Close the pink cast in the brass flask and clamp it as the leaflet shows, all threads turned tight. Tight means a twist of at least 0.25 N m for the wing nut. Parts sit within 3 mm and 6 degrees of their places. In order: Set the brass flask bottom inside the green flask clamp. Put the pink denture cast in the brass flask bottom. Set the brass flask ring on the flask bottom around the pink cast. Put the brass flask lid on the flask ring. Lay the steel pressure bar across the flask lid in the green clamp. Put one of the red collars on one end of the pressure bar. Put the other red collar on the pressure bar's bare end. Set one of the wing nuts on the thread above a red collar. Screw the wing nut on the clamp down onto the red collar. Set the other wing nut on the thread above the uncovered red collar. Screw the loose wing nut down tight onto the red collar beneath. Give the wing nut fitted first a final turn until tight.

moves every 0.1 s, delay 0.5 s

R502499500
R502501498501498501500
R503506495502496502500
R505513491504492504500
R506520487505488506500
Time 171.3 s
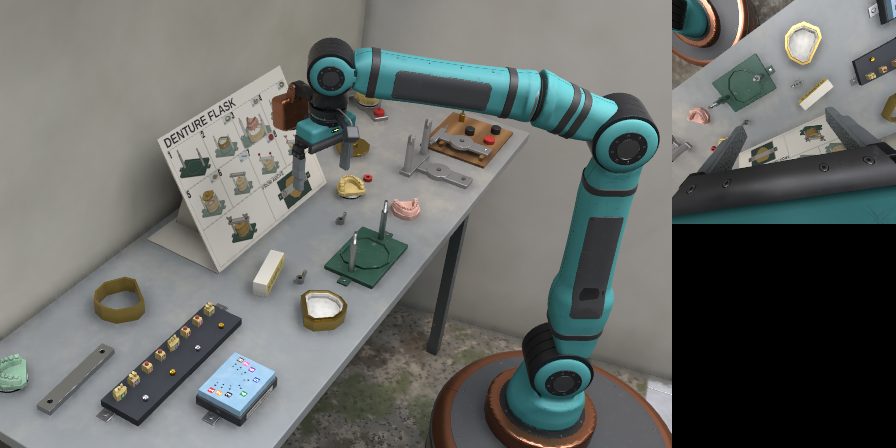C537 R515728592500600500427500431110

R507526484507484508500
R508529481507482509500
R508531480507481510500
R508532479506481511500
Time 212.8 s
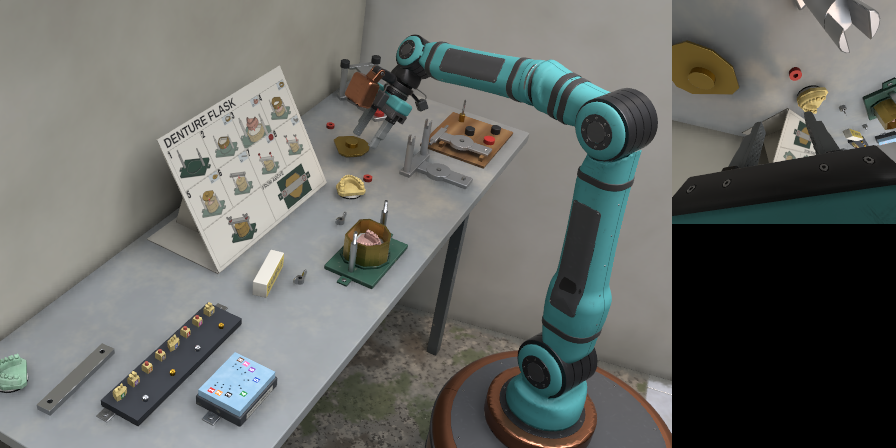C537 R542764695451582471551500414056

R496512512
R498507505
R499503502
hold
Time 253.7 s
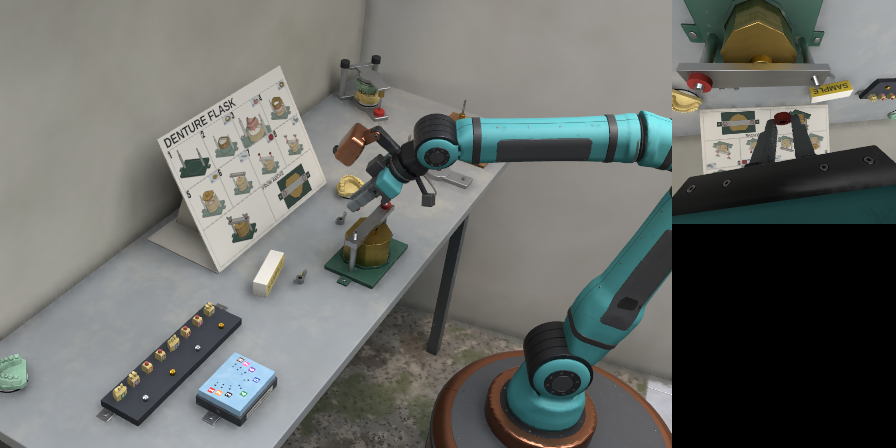C537 R533751601439578514479501402021

hold
hold
hold
hold
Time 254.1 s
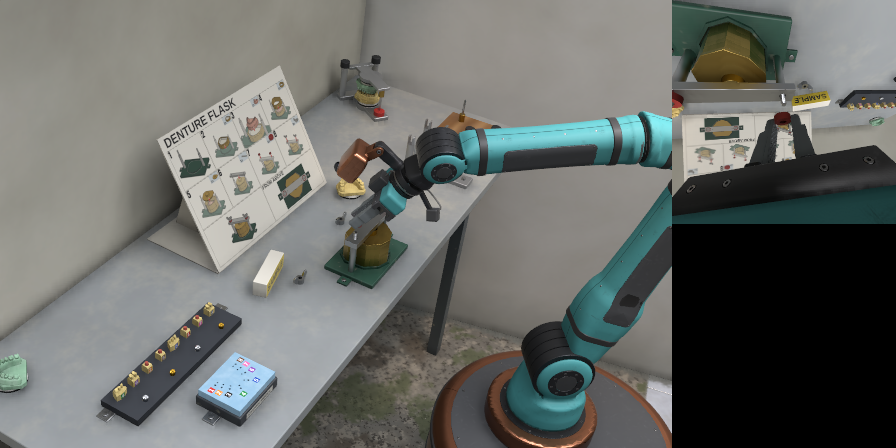C537 R533753592439578511482501402021

R500505499
R500510499
R500514499
R500514499
R501513499
R501512499
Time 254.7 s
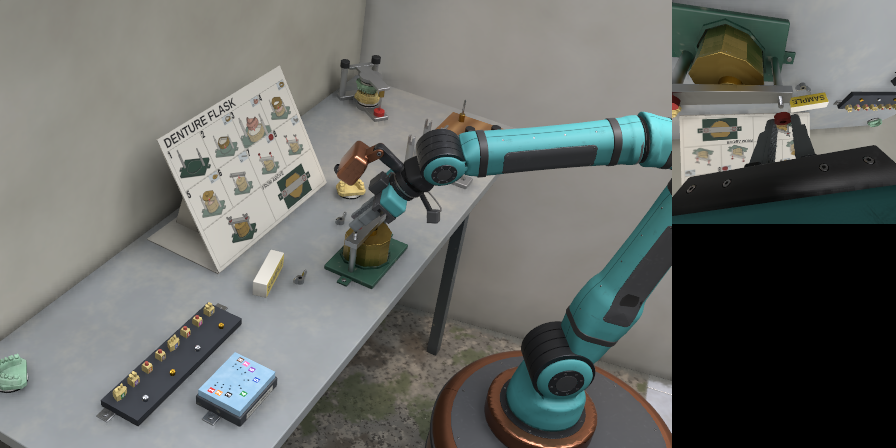C537 R533753592439578511483501401021

R501508499
R501505499
R501502500
hold
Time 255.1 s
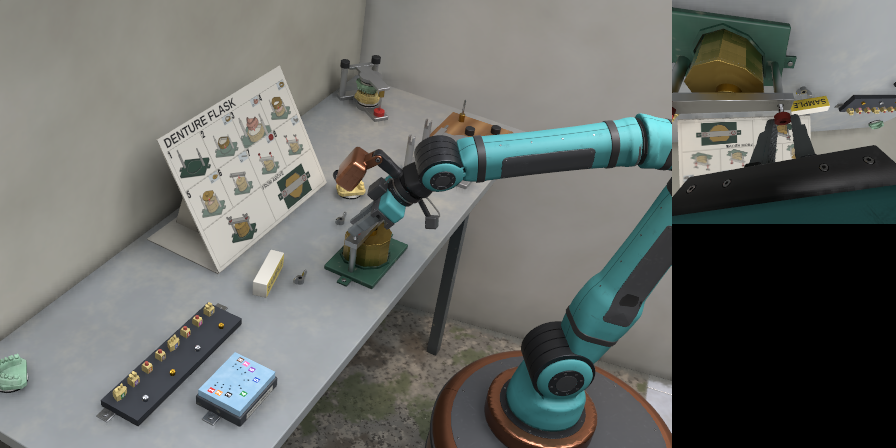C537 R533758592439578511483501401021

hold
R501500500500500500515
hold
R500500499
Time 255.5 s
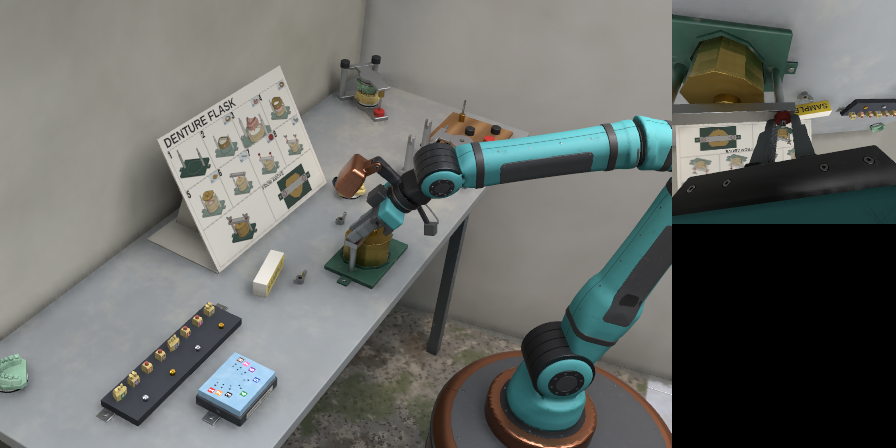C537 R533761592438578511483501401021

hold
hold
hold
hold
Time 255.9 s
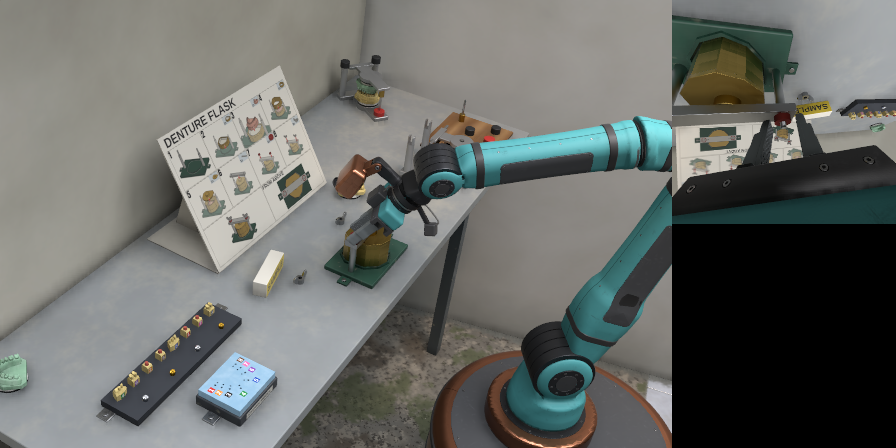C537 R533761592438578511483501401036

hold
R503491498500498499500
R504483497500496498500
R501481494499491495500
R497487492499487492500
R491495491499483490500
R488503492500481488500
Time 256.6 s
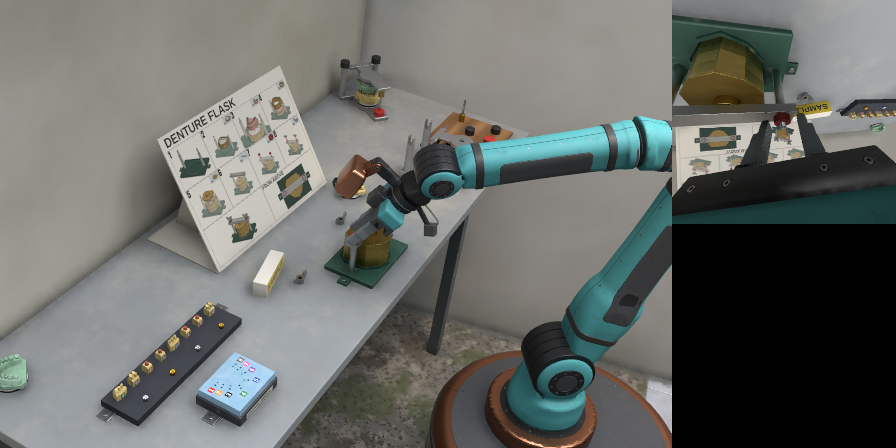C537 R533761592438578511483501401036

R485508493500480488500
R484511493501480487500
R484514493501480488500
R484515493502479488500
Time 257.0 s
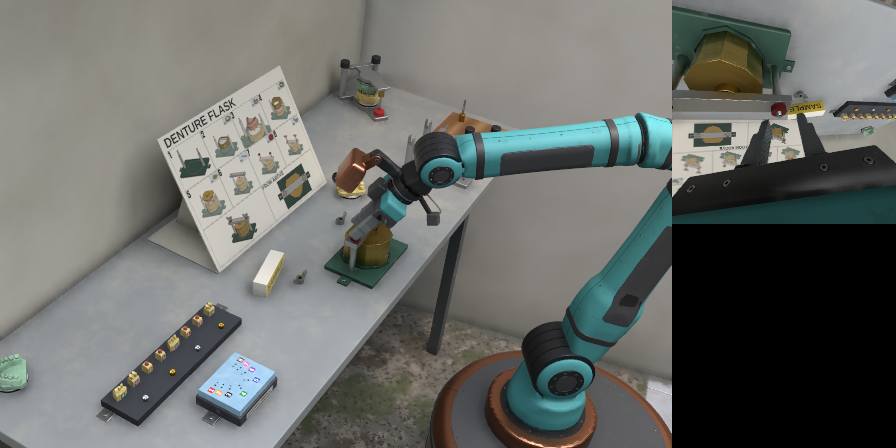C537 R533756590443582504494501400036

R484516494503479488500
R484516495504480488500
R483517495504480488500
R483517496505480489500
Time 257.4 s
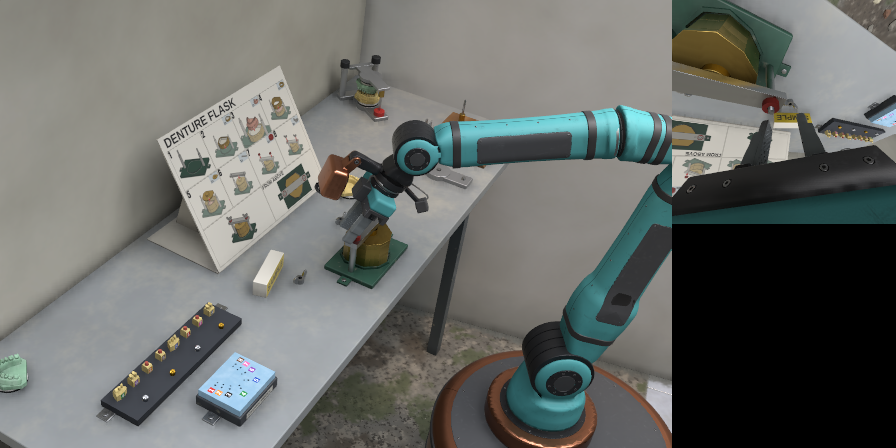C537 R528759588455589494516501401036

R483517496506480489500
R483516496507480489500
R484516496507480490500
R484516497507480490500
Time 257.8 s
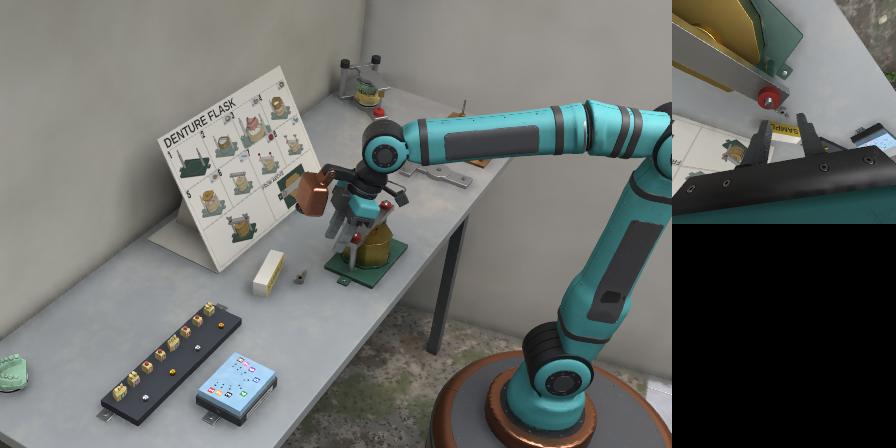C537 R522764586470595488539501408036

R484515498508481491500
R485514499508482492500
R488511499506485494500
R492507499505489496500
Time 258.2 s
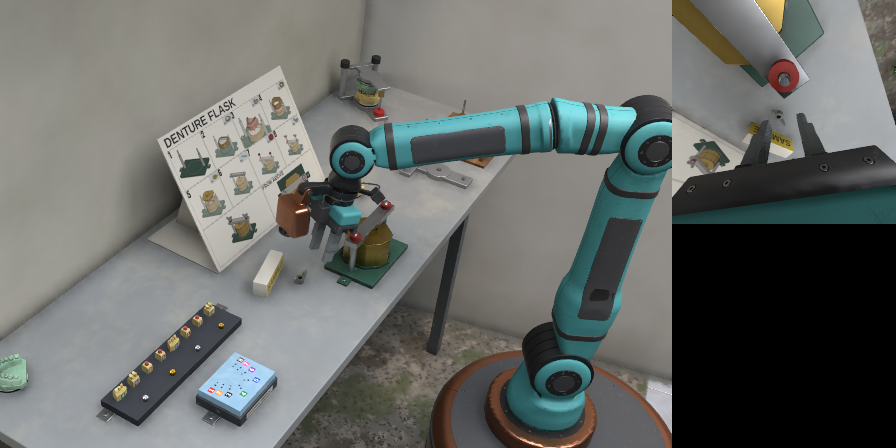C537 R516770584485598490560501420036

R495504499
R498501500502497499500
hold
hold
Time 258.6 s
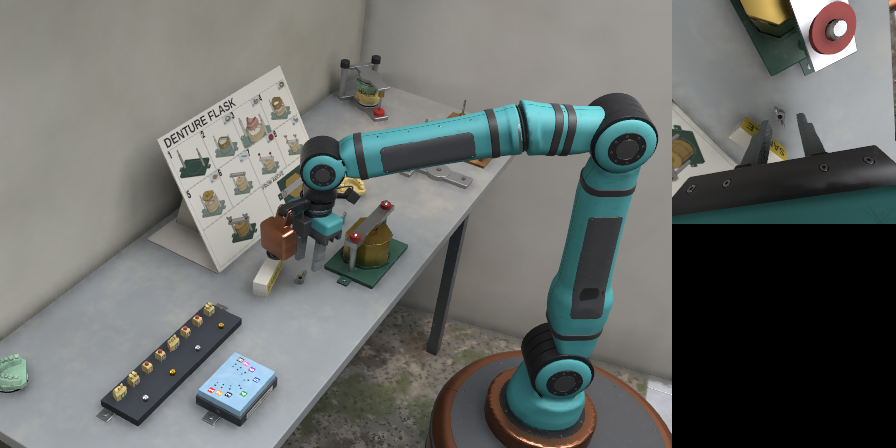C537 R510776584497600497576500435036

hold
R501504500500499500500
R501510500
R501516500
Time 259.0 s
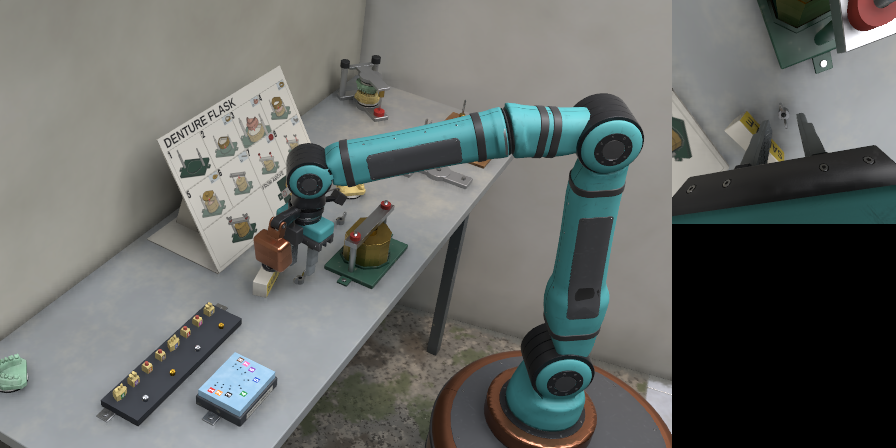C537 R509778584500600500580500441036

R501517500500499500500
R501516500
R501513500
R501508500
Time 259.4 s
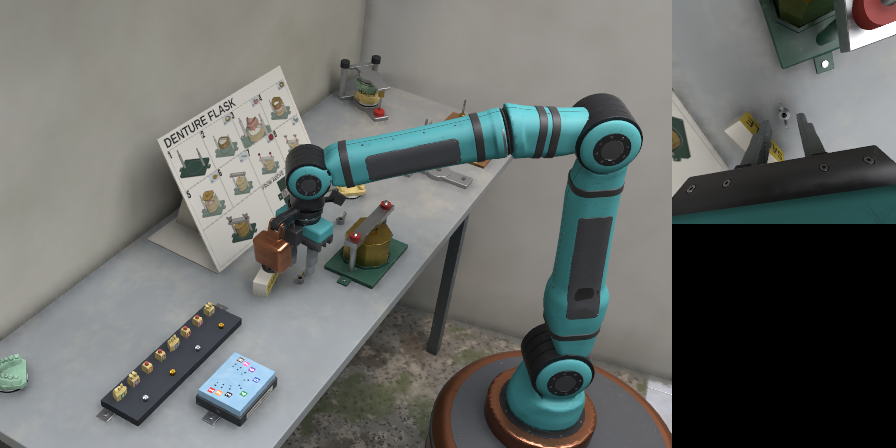C537 R508779584500600500581500441036

hold
hold
hold
R501499500500500500464
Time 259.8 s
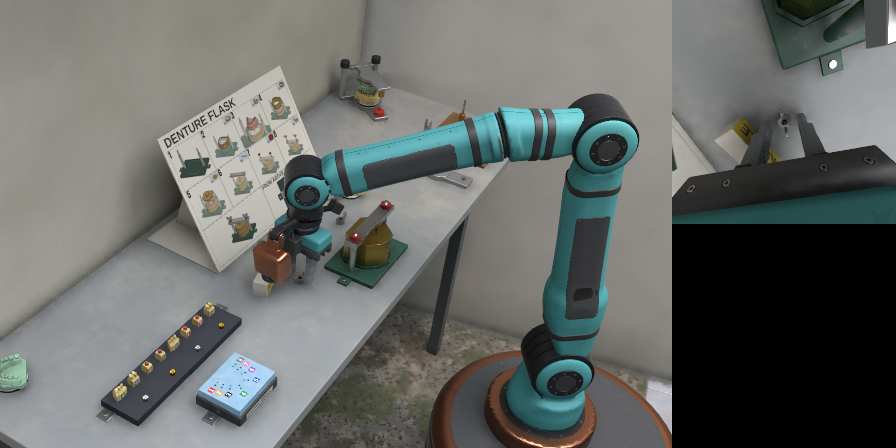C537 R508785584500600500582500442036

hold
hold
hold
hold
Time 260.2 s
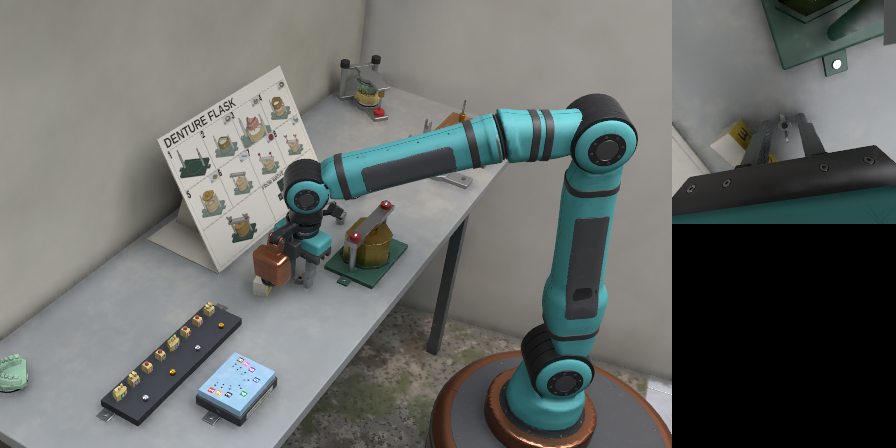C537 R508786584500600500582500442036

hold
R502488500
R502476500
R503461501500499501500
R505450501500497501500
R511445503500492500500
R518444504500486500500
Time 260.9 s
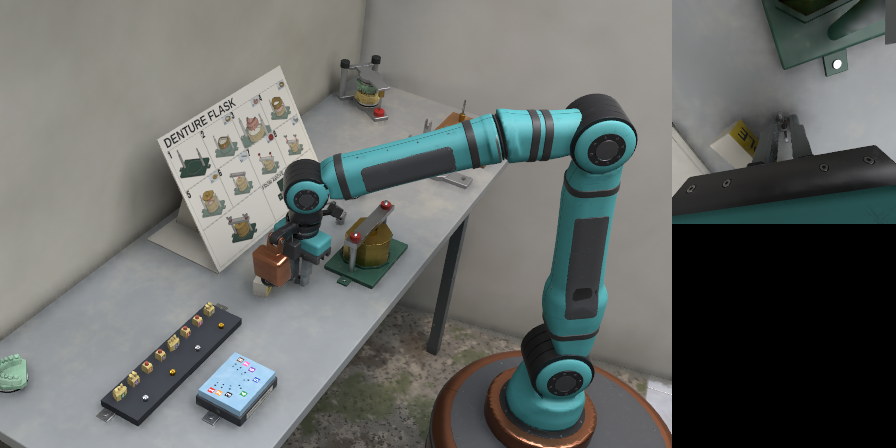C537 R508786584500600500582500442017

R525451506500481499500
R530461508500478500500
R531471508500477499500
R532478509500476500500
